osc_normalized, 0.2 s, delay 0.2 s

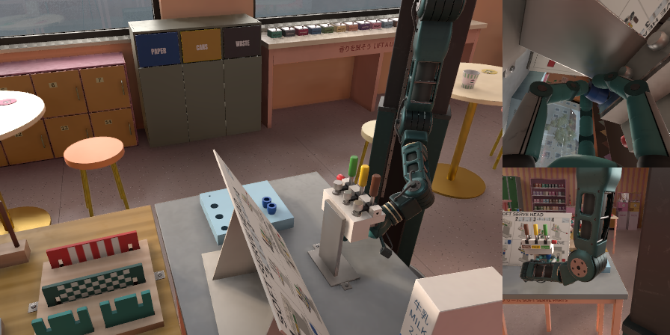R 485 -153 100, 59 -81 10, -6 8 100, 12, tips 0 -6 146, 16 9 151, -16 9 151. Base. Camera 1307 -59 750, -80 -31 -52, -36 93 0

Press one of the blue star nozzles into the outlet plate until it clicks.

[-0.001, 0.003, 0.006, 0.000, 0.000, 0.000, 1.00, 0.000, 0.000, 0.000, 0.000, 0.000, 0.000, -0.006, 0.000, 0.006, 0.000, 0.000, 0.000]
